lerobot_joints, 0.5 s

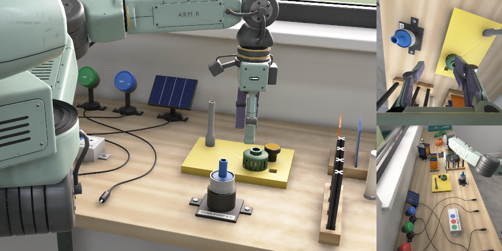R joints -64 111 85 93 -112 -94 6, 728 127 129, -1 0 -100, 61 79 -1, 67. Torso joints 571. Base. Camera 16 -612 576, 55 73 -40, 80 -60 2
{"j1.pos": -63.7, "j2.pos": 110.9, "j3.pos": 85.2, "j4.pos": 93.2, "j5.pos": -111.6, "j6.pos": -93.7, "j7.pos": 6.3, "grip.pos": 56, "t1.pos": 571.2, "forward.pos": 0.0, "left.pos": 0.0, "turn_left.pos": 0.0}

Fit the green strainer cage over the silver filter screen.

{"j1.pos": -57.6, "j2.pos": 108.4, "j3.pos": 92.4, "j4.pos": 82.8, "j5.pos": -108.5, "j6.pos": -90.2, "j7.pos": -7.4, "grip.pos": 56, "t1.pos": 571.9, "forward.pos": 0.1, "left.pos": 0.0, "turn_left.pos": 0.0}
